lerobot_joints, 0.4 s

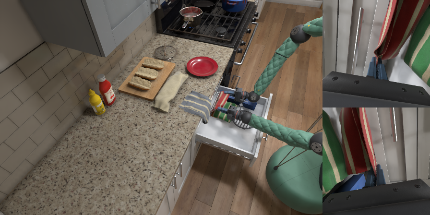R joints 46 22 -119 61 -52 -68 57, 770 -146 122, 99 12 -12, 12 2 99, 4. L joints 9 5 -38 58 -113 -34 44, 761 34 123, 99 -8 -11, -11 -1 -99, 4. Torso joints 869. Base. Camera 567 1069 1366, 37 -53 -76, -87 -49 -8
{"right_j1.pos": 45.7, "right_j2.pos": 21.5, "right_j3.pos": -119.1, "right_j4.pos": 61.2, "right_j5.pos": -51.6, "right_j6.pos": -68.1, "right_j7.pos": 56.8, "right_grip.pos": 4, "left_j1.pos": 9.2, "left_j2.pos": 5.4, "left_j3.pos": -38.1, "left_j4.pos": 58.1, "left_j5.pos": -113.3, "left_j6.pos": -34.3, "left_j7.pos": 43.6, "left_grip.pos": 3, "t1.pos": 869.3, "forward.pos": 0.0, "left.pos": 0.0, "turn_left.pos": 0.0}

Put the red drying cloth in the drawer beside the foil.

{"right_j1.pos": 46.1, "right_j2.pos": 23.3, "right_j3.pos": -119.2, "right_j4.pos": 66.1, "right_j5.pos": -46.7, "right_j6.pos": -66.1, "right_j7.pos": 53.2, "right_grip.pos": 0, "left_j1.pos": 5.5, "left_j2.pos": 4.9, "left_j3.pos": -33.9, "left_j4.pos": 62.8, "left_j5.pos": -108.2, "left_j6.pos": -27.1, "left_j7.pos": 36.0, "left_grip.pos": 0, "t1.pos": 869.8, "forward.pos": -0.1, "left.pos": -0.2, "turn_left.pos": 0.0}
